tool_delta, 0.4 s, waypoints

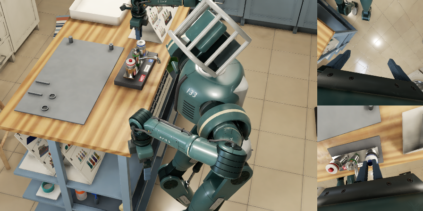R -95 1325 1785, -1 100 0, 30 0 95, 14. L -53 1228 944, 0 100 0, 25 0 -97, 110. Base. Camera 1485, 0 71 70, 100 0 0

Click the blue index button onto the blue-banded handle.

R493503507500499500486 L500500500 B500500500
